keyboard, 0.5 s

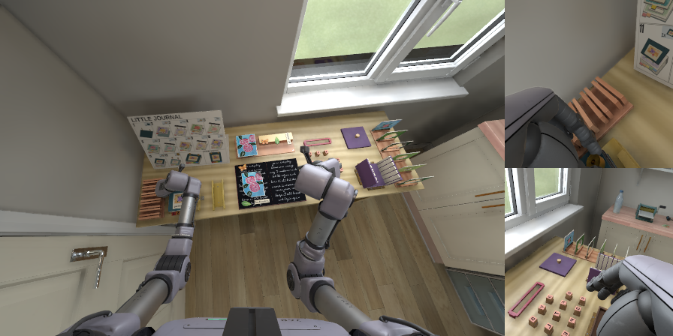R 234 571 237, -8 90 42, 98 0 17, 96, tips 15 -12 123, 26 105 124, 5 106 125, -16 106 122, -40 102 103. L -406 834 216, 0 100 0, 100 0 -3, 3, tips 15 -33 124, 21 -58 126, 5 -45 63, -12 -43 56, -28 -39 51. Base. Camera 1722, 0 93 37, 100 0 0

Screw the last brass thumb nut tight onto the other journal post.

L> a1 w1 e45 x3 thumb 0 -1 -1 index 0 1 -1 little 0 -1 -1
